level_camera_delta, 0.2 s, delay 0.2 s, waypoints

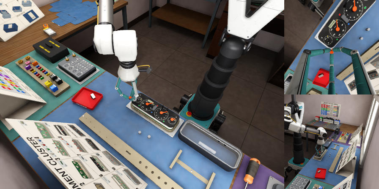R -53 600 456, -1 100 0, -46 -1 -89, 10, tips 0 -10 199, 9 5 199, -11 7 199. Base. Camera 684, 0 79 62, 100 0 0

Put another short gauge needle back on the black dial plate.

R534517515500491500490t500504499i494499498m506495498 B500500500
